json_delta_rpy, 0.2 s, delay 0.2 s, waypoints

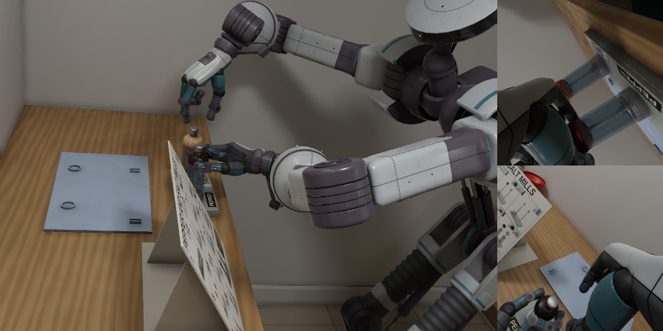R 652 -214 242, 0 -1 -100, 95 31 0, 30, tips 21 23 153, 22 93 154, 9 54 93. L 655 -179 135, 100 0 0, 0 100 1, 30, tips 21 -24 153, 22 -92 155, 8 -56 79. Base. Camera 1065 1231 809, -33 -85 -42, -94 30 13

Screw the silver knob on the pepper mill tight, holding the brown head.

{"right": {"position": {"x": 0.6, "y": -23.8, "z": 13.7}, "rotation": {"roll": 0.1, "pitch": 0.0, "yaw": 5.6}, "grip": 0.26, "thumb": {"thumb_x": 0.1, "thumb_y": -0.7, "thumb_z": 0.0}, "index": {"index_x": -0.2, "index_y": 0.3, "index_z": 0.0}, "middle": {"middle_x": -0.1, "middle_y": 0.2, "middle_z": -0.2}}, "left": {"position": {"x": -1.1, "y": 0.7, "z": 0.0}, "rotation": {"roll": 0.1, "pitch": 0.2, "yaw": -0.5}, "grip": 0.34, "thumb": {"thumb_x": 1.0, "thumb_y": 9.5, "thumb_z": 0.4}, "index": {"index_x": 0.0, "index_y": -9.2, "index_z": 0.0}, "middle": {"middle_x": 0.0, "middle_y": 1.0, "middle_z": 6.0}}, "base": {"forward": 0.7, "left": 0.1, "turn_left": 0.0}}
